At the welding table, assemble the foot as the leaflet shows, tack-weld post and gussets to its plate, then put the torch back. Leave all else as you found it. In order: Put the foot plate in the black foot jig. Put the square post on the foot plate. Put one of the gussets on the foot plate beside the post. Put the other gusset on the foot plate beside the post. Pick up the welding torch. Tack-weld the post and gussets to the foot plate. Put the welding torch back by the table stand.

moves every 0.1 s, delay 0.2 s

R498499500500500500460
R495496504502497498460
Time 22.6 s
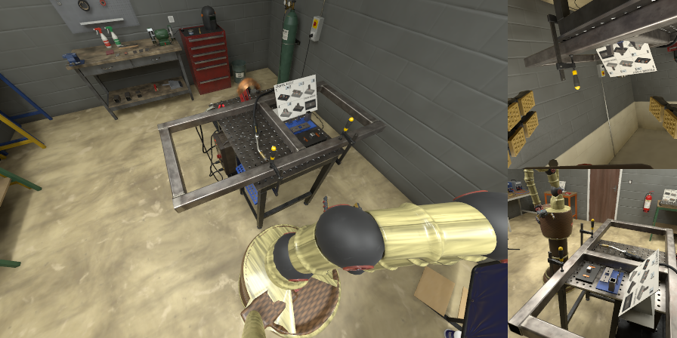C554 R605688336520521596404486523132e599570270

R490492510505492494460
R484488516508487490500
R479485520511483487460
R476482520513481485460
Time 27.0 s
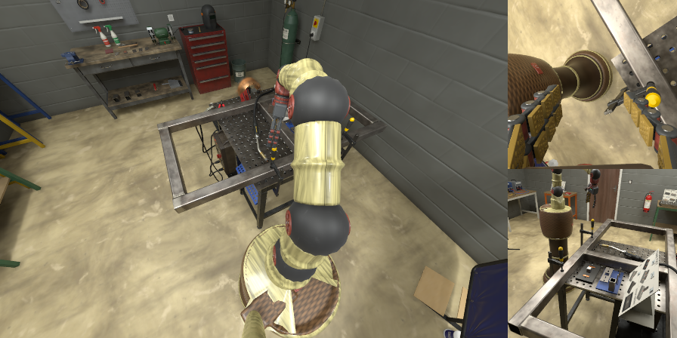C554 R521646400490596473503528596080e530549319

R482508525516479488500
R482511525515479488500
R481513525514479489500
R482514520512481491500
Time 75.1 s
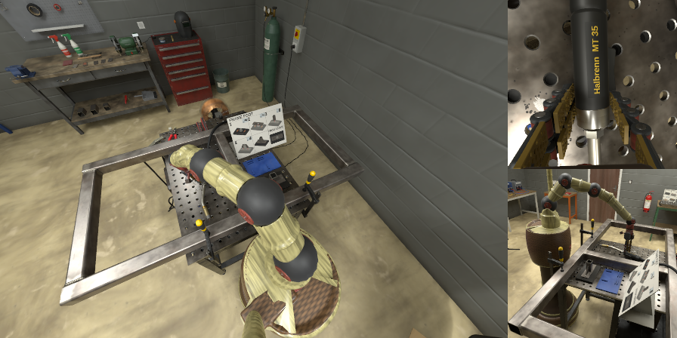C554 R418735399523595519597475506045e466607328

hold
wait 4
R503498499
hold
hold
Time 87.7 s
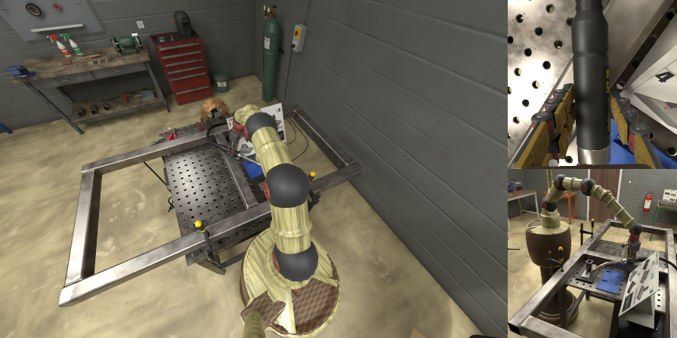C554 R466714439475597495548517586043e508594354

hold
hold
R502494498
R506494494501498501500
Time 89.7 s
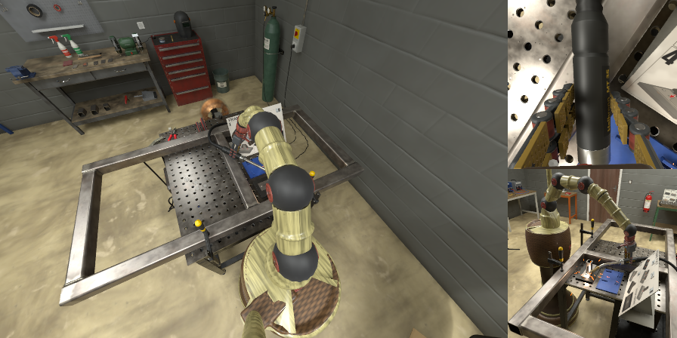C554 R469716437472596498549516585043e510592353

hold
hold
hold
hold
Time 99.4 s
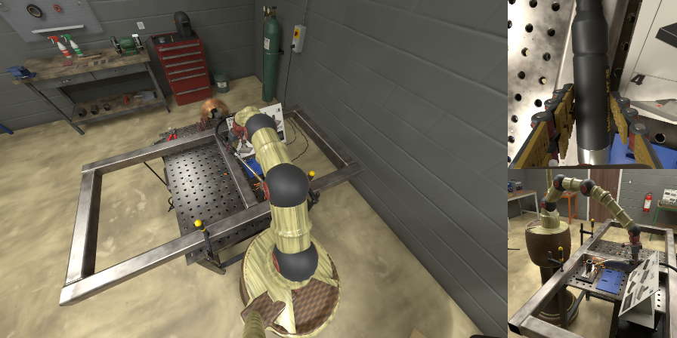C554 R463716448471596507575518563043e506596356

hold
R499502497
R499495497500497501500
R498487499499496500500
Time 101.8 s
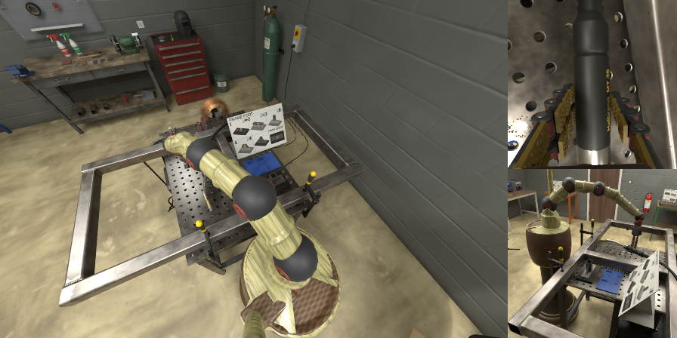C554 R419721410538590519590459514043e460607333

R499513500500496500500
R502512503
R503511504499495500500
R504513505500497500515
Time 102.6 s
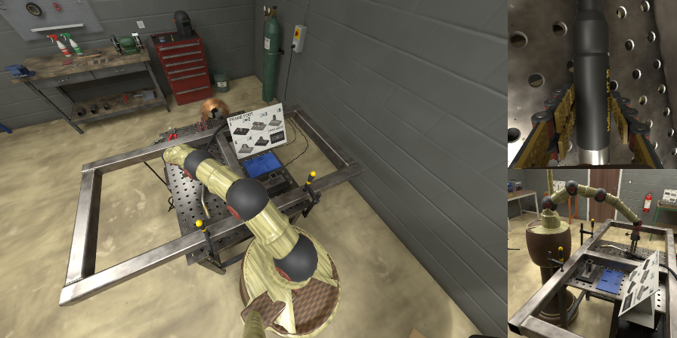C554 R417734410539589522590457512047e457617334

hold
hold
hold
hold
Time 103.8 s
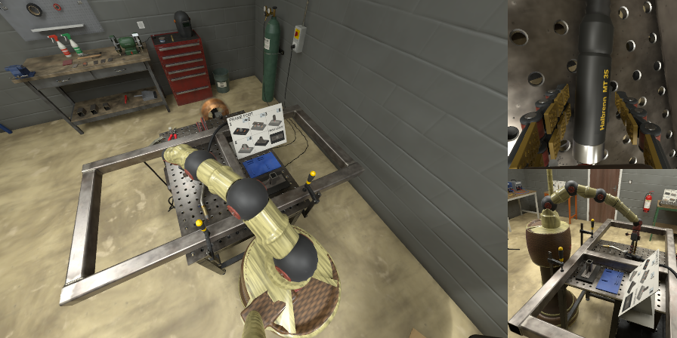C554 R417734411539589522589457514058e457617335

R499488497
R495476495500501500500
R493461493500502500500
R500456493499504500500
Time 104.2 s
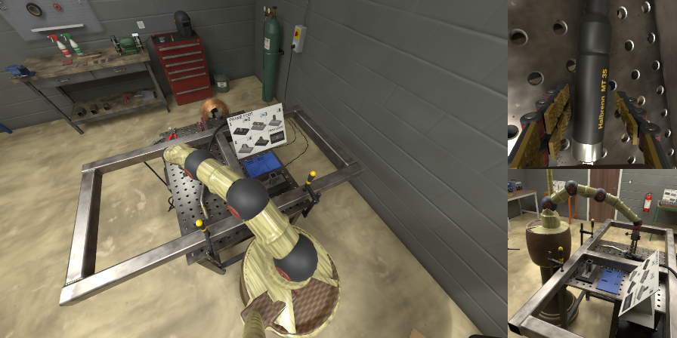C554 R416730410539589522589458514058e457614333

R517459498499510500500
R537467504498515499500
R548474508498518499500
R550476509498519499500
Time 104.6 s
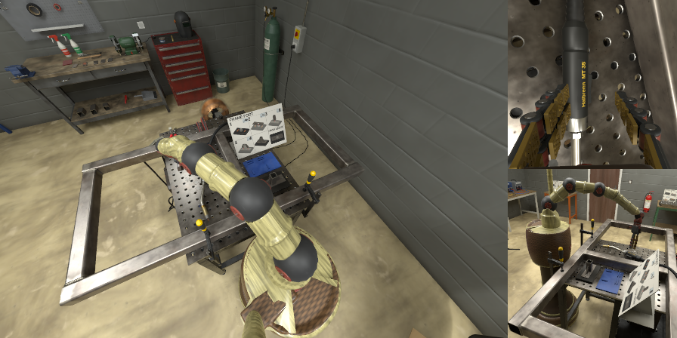C554 R421714410542590516590457503058e462604334

R550477508498519499500
R549477507498519499500
R549476507498519499500
R549476507498518498500
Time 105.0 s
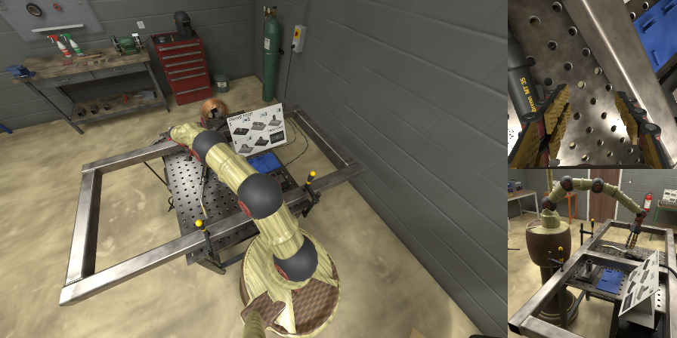C554 R440706412544590503588457481058e471596338

R548477508498517498500
R545479507498517499500
R537483506499514499500
R526487504499510499500
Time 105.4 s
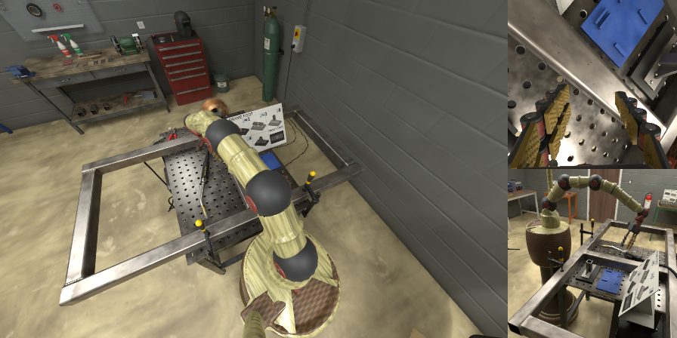C554 R459697416544589489580455461058e481590343

R514493501499505499500
hold
hold
hold
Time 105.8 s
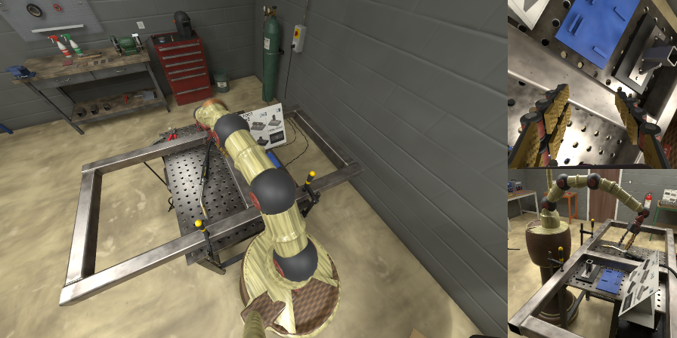C554 R465694417543589484576455454058e485589345

hold
hold
R502498499
hold
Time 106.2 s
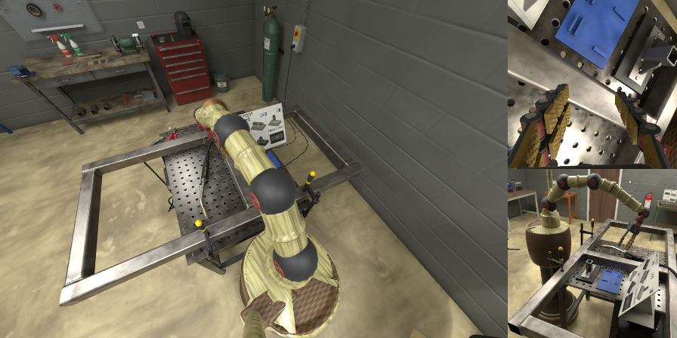C554 R466694417544589484576454454058e485589345

hold
hold
hold
hold
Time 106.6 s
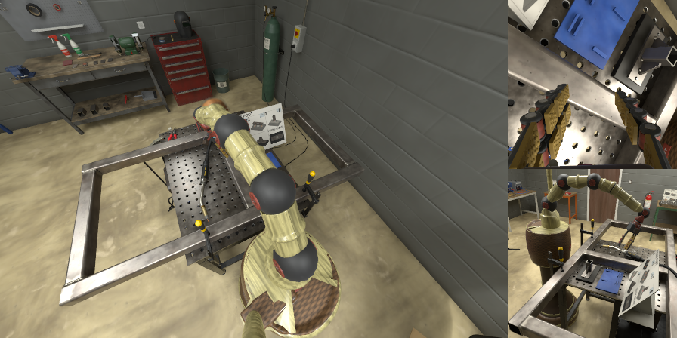C554 R466694417544589484576454454058e485589345

hold
hold
hold
hold
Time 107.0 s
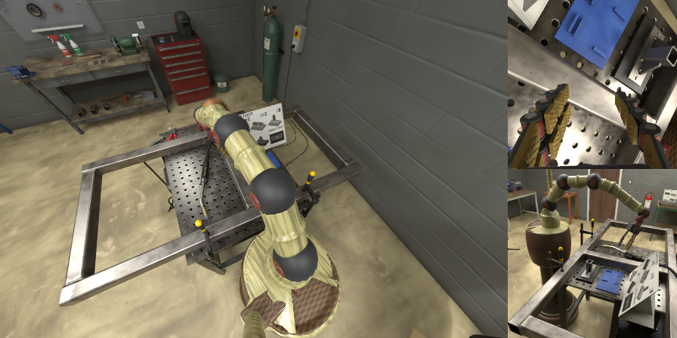C554 R466694417544589484576454454058e485589345

done
